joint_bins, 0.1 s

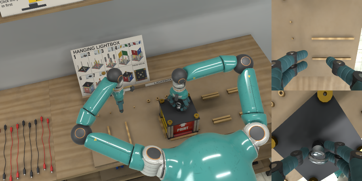R joints 141 45 -81 107 -65 88 37, 399 16 174, 1 -1 -100, -57 -82 0, 28, tips 0 -23 146, 12 22 147, -12 22 146. L joints 110 89 -52 108 -71 108 -132, 457 304 205, 0 0 -100, -100 5 0, 34, tips 0 26 146, 12 -25 147, -12 -25 146. Torso joints 361. Base. Camera -558 350 1549, 63 -8 -77, -22 -97 -8

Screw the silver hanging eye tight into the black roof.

122 128 135 130 124 132 86 57 128 128 128 128 128 128 128 128 128 128 128 128 128 128 128 128 69 128 128 128 128 128 128 128 128 128 128 128 128 128
